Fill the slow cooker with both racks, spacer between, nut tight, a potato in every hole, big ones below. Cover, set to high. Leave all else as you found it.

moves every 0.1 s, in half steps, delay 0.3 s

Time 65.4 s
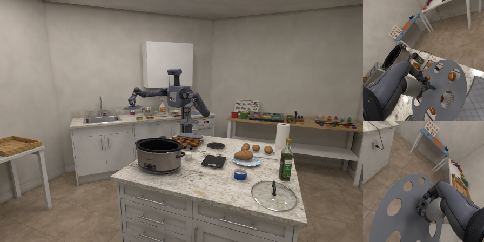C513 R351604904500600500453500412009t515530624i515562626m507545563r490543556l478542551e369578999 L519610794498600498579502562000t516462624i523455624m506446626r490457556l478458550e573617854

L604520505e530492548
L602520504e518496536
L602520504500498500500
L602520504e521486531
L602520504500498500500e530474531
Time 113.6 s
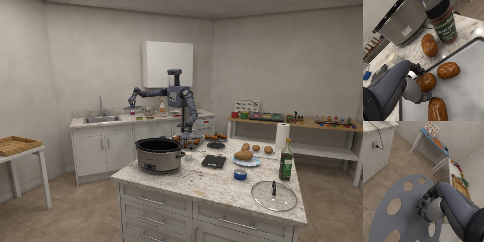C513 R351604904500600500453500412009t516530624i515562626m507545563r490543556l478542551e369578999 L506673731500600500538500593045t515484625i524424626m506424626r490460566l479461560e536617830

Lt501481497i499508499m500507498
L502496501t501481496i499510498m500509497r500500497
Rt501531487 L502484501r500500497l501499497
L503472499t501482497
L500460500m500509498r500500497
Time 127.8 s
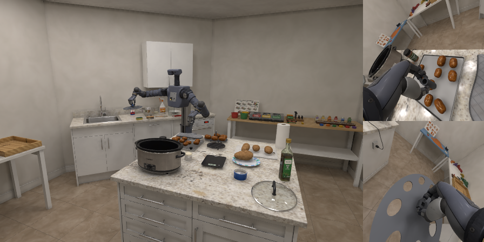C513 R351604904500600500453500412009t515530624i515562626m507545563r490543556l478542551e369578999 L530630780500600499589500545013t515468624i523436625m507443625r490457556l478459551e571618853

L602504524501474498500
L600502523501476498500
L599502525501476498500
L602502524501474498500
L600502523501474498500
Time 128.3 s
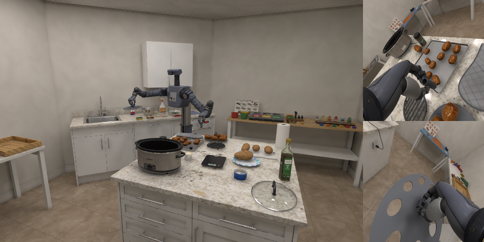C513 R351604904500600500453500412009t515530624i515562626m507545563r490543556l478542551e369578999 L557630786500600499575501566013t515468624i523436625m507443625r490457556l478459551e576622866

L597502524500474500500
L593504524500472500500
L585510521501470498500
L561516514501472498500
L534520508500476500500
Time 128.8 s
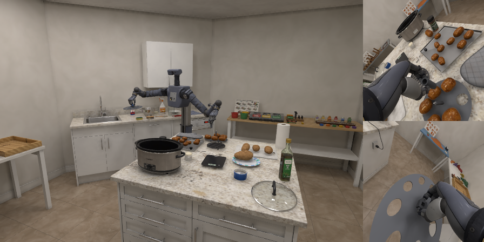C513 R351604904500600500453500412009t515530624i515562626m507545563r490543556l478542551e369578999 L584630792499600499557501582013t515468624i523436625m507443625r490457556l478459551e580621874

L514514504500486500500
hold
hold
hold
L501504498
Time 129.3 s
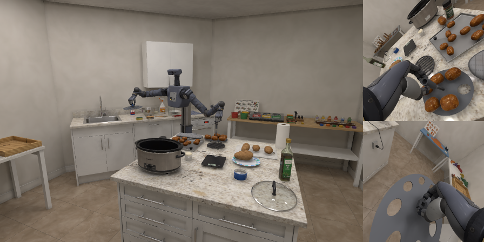C513 R351604904500600500453500412009t515530624i515562626m507545563r490543556l478542551e369578999 L595634795500600500540500592013t515468624i523436625m507443625r490457556l478459551e580623879

L499510497
L498512499
L498510499
L498510499
L500512500
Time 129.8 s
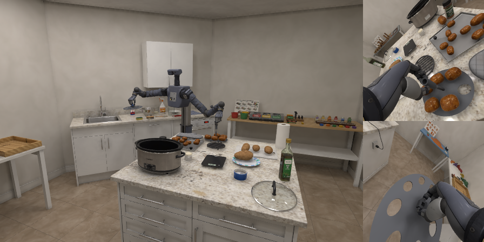C513 R351604904500600500453500412009t515530624i515562626m507545563r490543556l478542551e369578999 L595635795500600500540500592013t515468624i523436625m507443625r490457556l478459551e580623879

L500512500
L500510500
L500508500
L500510500
L502510501
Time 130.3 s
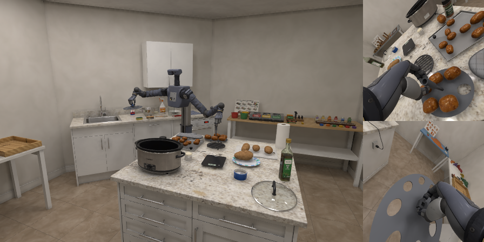C513 R351604904500600500453500412009t515530624i515562626m507545563r490543556l478542551e369578999 L595638795500600500540500592013t515468624i523436625m507443625r490457556l478459551e579624880

L502510501
L500510500
L500512500
L502510501
hold
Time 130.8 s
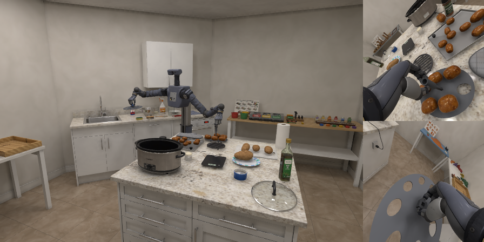C513 R351604904500600500453500412009t515530624i515562626m507545563r490543556l478542551e369578999 L595641795500600500540500592013t515468624i523436625m507443625r490457556l478459551e578625881

hold
hold
L499514502
L499528502
L499542502
L499548502
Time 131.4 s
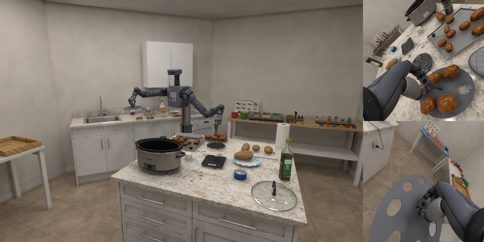C513 R351604904500600500453500412009t515530624i515562626m507545563r490543556l478542551e369578999 L595643795500600500540500592013t515468624i523436625m507443625r490457556l478459551e578625881

L497552501
L497552501
L497544501
L496532500t501491498i500504499m499503499
L496516500t500497500i500502500m500501500
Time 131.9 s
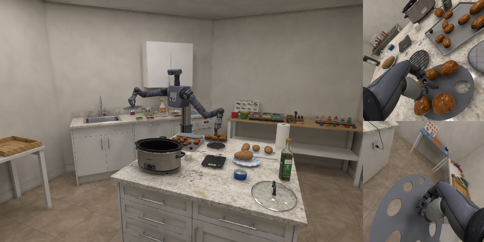C513 R351604904500600500453500412009t515530624i515562626m507545563r490543556l478542551e369578999 L595654795500600500540500592013t515468624i523437625m507443625r490457556l478459551e574629883

L497504501t500501500i500499500m500499500
Lt501502500i500497500m501498500
Lt501503500i500496500m500497500
Lt501504500i500495500m500496500
Lt501507500i500494500m500487500r500502504l500500503
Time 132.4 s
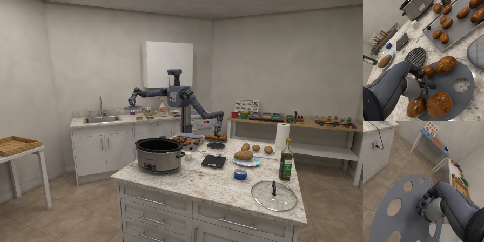C513 R351604904500600500453500412009t515530624i515562626m507545563r490543556l478542551e369578999 L594661795500600500540500592015t514470624i524437625m506442625r490457556l478459551e573630884

Li500496500m500489500r500501504l500501503
Lt501503500m500492500r500502507l501502506
Lt500501500l500501504
L502498501r500500504l500500503
L500480500r500500502l500500502
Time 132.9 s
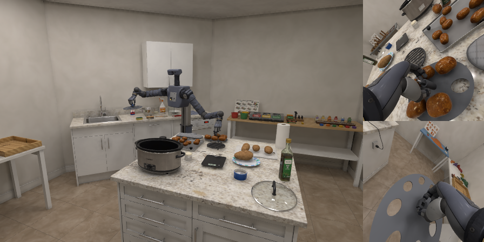C513 R351604904500600500453500412009t515530624i515562626m507545563r490543556l478542551e369578999 L594661795500600500540500592032t515477624i524430625m507430625r490458559l478459553e572630884

L500456500r500500502
L500428500e516486488
L496414500r500500502l501500501e519482483
L465432496504500500500r500501501e510488483
L431458488508502502500l500500501
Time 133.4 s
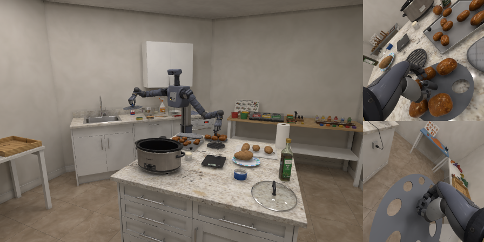C513 R351604904500600500453500412009t515530624i515562626m507545563r490543556l478542551e369578999 L594656795500600500540500592034t515478624i524429625m507428625r490459564l478460558e574629884

L408480484514502504500
L398492480519502504500
L395496481520502505500
L395496481520500505500i500499500
L395496481519500504500
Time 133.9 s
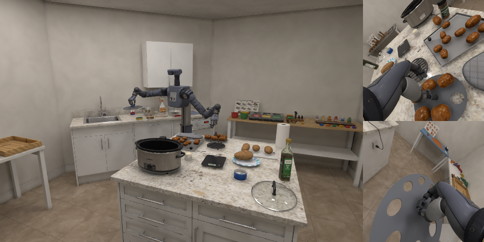C513 R351604904500600500453500412009t515530624i515562626m507545563r490543556l478542551e369578999 L581641793499600506541495591034t515478624i524429625m507428625r490460566l478460559e575627879

L394496483514502504500t500501500i500498500m500499500
L393496485510502503500
L393498485t500503500i500497500m500497500
L395500486
L395500486496502500500t500504500i500496500m500496500
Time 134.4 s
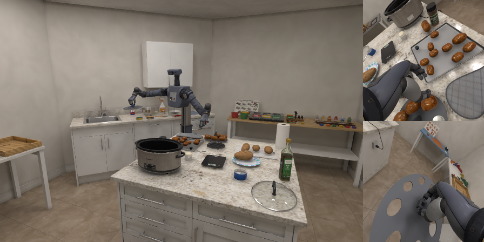C513 R351604904500600500453500412009t515530624i515562626m507545563r490543556l478542551e369578999 L552640789496597523542481589035t515478624i524428625m507428625r490460566l478460559e571627867

L395500486491502499500t500504500m500497500
L394502487487502499500t500504500i500496500m500496500
L394504487482500499500t500505500i500496500m500496500
L396506488480500498500
L398512489480502498500t500505500i500495500m500495500
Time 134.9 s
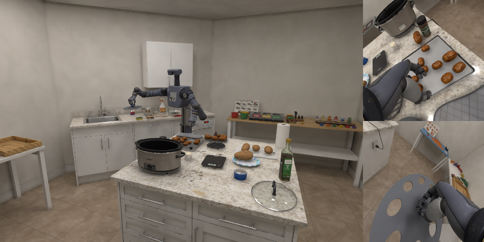C513 R351604904500600500453500412009t515530624i515562626m507545563r490543556l478542551e369578999 L523640785497597522543481588043t515482624i524424625m507424625r490460566l478460559e563628858

L399522490480502498500i500497500m500497500e449522492
L417544491484502500500t501504500i500496500m500496500
L437562493488502500500
L464560495
L485546498
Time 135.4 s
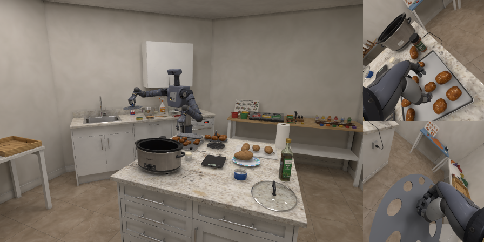C513 R351604904500600500453500412009t515530624i515562626m507545563r490543556l478542551e369578999 L494643781500600505544495590056t514488624i524418625m507418625r490460566l478460559e552632853

L497526501
hold
hold
hold
L502518501
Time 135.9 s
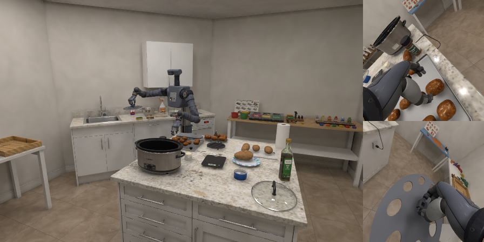C513 R351604904500600500453500412009t515530624i515562626m507545563r490543556l478542551e369578999 L484656779500600500545500590060t515491624i524416625m507416625r490460566l478460559e546636856

L502538501
L501554503500502500500
L501560503
L502554501
L502540501
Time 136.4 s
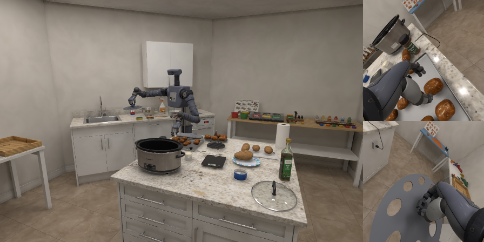C513 R351604904500600500453500412009t515530624i515562626m507545563r490543556l478542551e369578999 L485660780500600500545500590060t515491624i524416625m507416625r490460566l478460559e546637858

L500520500
L500506500
hold
Lt500494500i500505500m500504500
Lt500487500i500513500m500512500
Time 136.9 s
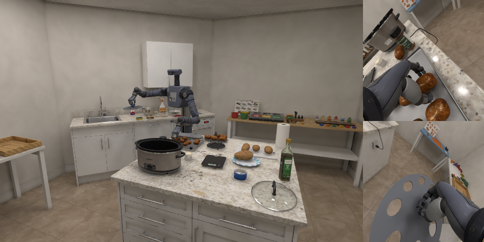C513 R351604904500600500453500412009t515530624i515562626m507545563r490543556l478542551e369578999 L485672780500600500545500589060t515491624i524416625m507416625r490460566l478460559e546639862

Lt500487500m500512500
Lt500489500i500512500m500512500
Lt500498500i500501500m500500499
Lt501490498i499503499m499502498r500499498l501500499
Lt502483497i499505499m499505498r500500497l501500497
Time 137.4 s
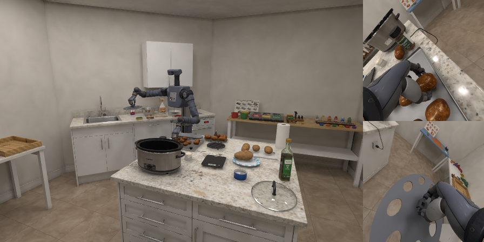C513 R351604904500600500453500412009t515530624i515562626m507545563r490543556l478542551e369578999 L485673780500600500545500589045t515484625i524424625m507424626r490460566l478460559e546639862

Lt502482496i499508498m499507498
L500496500t501483497i499511499m500509498r500500497
L500486500t501483497m500510498r500500497l500500498
L500474500l500500498
L502460501m500509498r500500497l500499498
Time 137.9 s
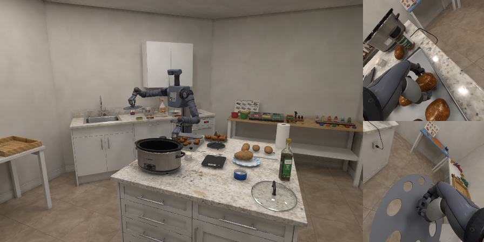C513 R351604904500600500453500412009t515530624i515562626m507545563r490543556l478542551e369578999 L485673780500600500545500589044t516482624i524423625m506424625r490460563l479460557e546639862

L502454501
L502460501i499510498r500499497l500499498
L500472500
L500484500
Lr499499498l500499498
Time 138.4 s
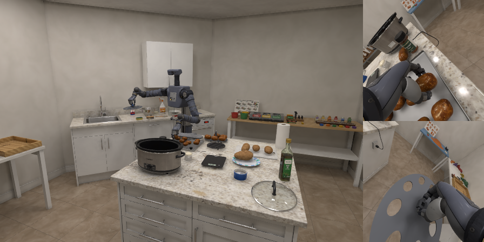C513 R351604904500600500453500412009t515530624i515562626m507545563r490543556l478542551e369578999 L485664780500600500545500589043t515483624i524424626m507425625r490460559l479459554e547638860

hold
hold
L506478501497500501500r500498499
L514456504
L531436511496500502500
L547426518496500502500
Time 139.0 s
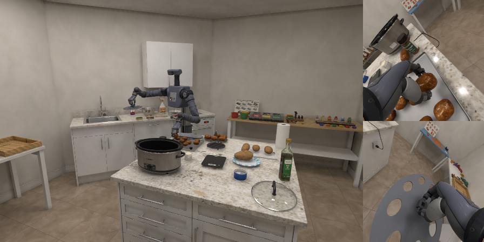C513 R351604904500600500453500412009t515530624i515562626m507545563r490543556l478542551e369578999 L485661780500600500545500589043t515483624i524424625m507425625r490459556l478458551e547637858

L568434526494498503500
L584450530494498503500
L597472533494498503500
L601488533495500501500
L603498534495500501500
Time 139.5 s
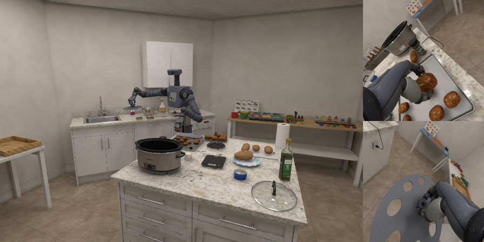C513 R351604904500600500453500412009t515530624i515562626m507545563r490543556l478542551e369578999 L495645783498600495545505589043t515483624i524424625m507425625r490457556l478458551e555634860

L602500536496498502500
L602500536496498502500
L603500534495498501500
L603500534495498501500
L603500534494498503500
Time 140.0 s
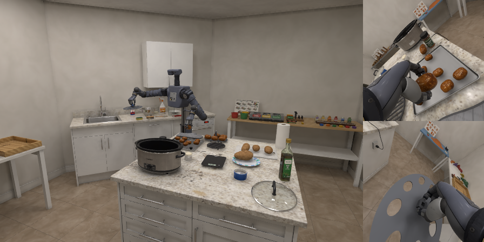C513 R351604904500600500453500412009t515530624i515562626m507545563r490543556l478542551e369578999 L521642792495599490543511589043t515483624i524424625m507425625r490457556l478458551e569632880

L603500534494498503500e510484571
L602502536495500501500e506484561
L600502535495500501500
L601504533495498501500
L597516533496498502500
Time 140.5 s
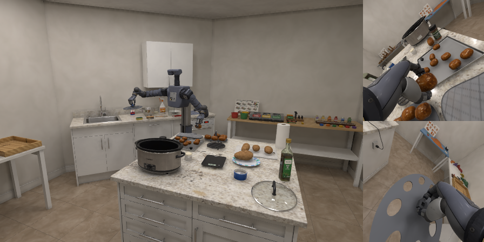C513 R351604904500600500453500412009t515530624i515562626m507545563r490543556l478542551e369578999 L549642801493598484541518589043t515483624i524424625m507425625r490457556l478458551e575628902

L587536529495498504500
L562566520495498501500
L537588512495498501500
L518588506
L505574503
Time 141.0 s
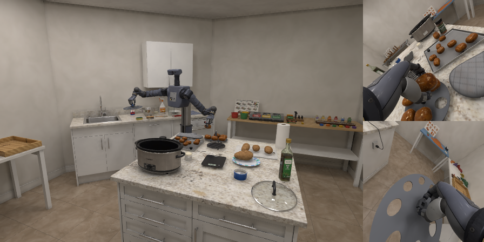C513 R351604904500600500453500412009t515530624i515562626m507545563r490543556l478542551e369578999 L576646810490597479540524588043t515483624i524424625m507425625r490457556l478458551e576624914

L502556501
L502540501t500487498i499507499m500506499
L502520501t500495500i500502500m500502500
Lt500501500i500499500m500499500
Lt500502500i500498500m500498500
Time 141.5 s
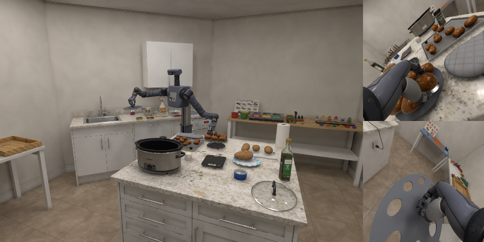C513 R351604904500600500453500412009t515530624i515562626m507545563r490543556l478542551e369578999 L581666811489597476539526588043t515483624i524424625m507425625r490457556l478458551e569630916

Lt500503500i500497500m500497500
Lt500504500i500496500m500496500
Li500496500m500495500r500502504l500502504
Lt500502500l500501503
Lm500498500r500502507l501502506
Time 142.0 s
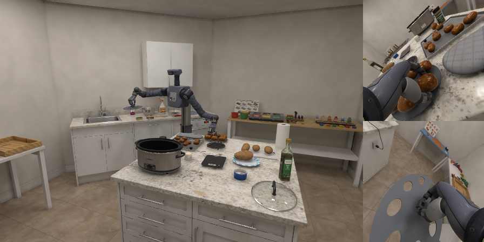C513 R351604904500600500453500412009t515530624i515562626m507545563r490543556l478542551e369578999 L581669811490597476539526588049t515486625i524422626m507422626r490457556l478458551e568630915

Lr500501505
L500498500r500500503l500500503
L500482500r500500502l500500502
L500462500t500499500r500500502l500500502e506494501
L500436500
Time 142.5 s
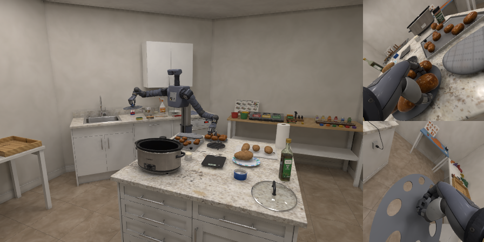C513 R351604904500600500453500412009t515530624i515562626m507545563r490543556l478542551e369578999 L581669811490597476539526588056t515489625i524418626m507417626r490460562l479461557e568630915

L499416502r500500502
L490406497501504498500
L477406491503508499500
L459414483505510499500
L443426474507514495500
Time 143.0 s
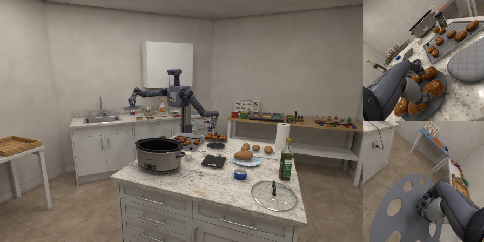C513 R351604904500600500453500412009t515530624i515562626m507545563r490543556l478542551e369578999 L581656811490597476539526588055t515488625i524418626m507417626r490460565l478461559e572627916

L430436469508518493500
L422444467511520493500
L421448466511522493500
L421448466510522494500
L420450467510520494500
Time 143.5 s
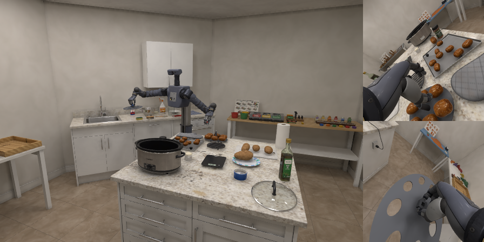C513 R351604904500600500453500412009t515530624i515562626m507545563r490543556l478542551e369578999 L568634806491598482550520584055t515488625i524418626m507417626r490460566l478461559e583619907

L420450467509520492500
L424452468509520492500
L431454472508518493500
L446466478506514497500
L465478484504510498500
